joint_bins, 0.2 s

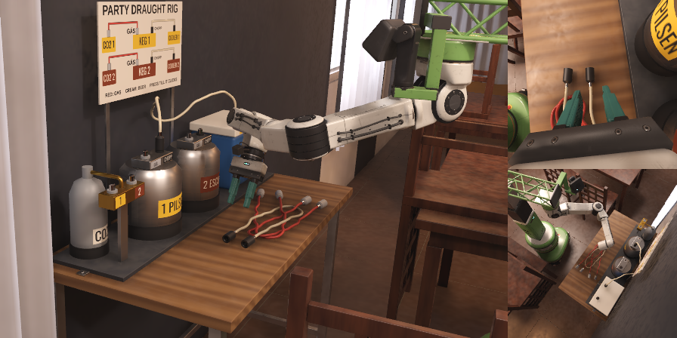R joints -35 76 94 93 -54 -103 45, 832 -17 100, 16 43 -89, 97 -22 7, 38. Torso joints 424. Camera 590 1581 696, 12 -95 -29, -99 -14 6

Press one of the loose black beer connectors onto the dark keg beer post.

131 127 137 123 134 128 136 103 128
